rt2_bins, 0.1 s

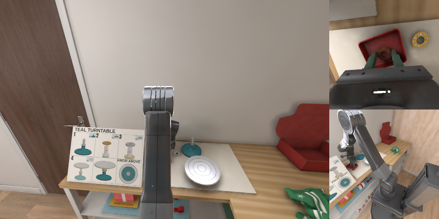R 561 -72 932, -2 21 -98, 98 -18 -6, 43. Base. Camera -76 -9 1554, 91 -9 -41, -10 -100 0

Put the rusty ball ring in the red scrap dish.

0 128 128 128 128 128 128 126 128 128 128
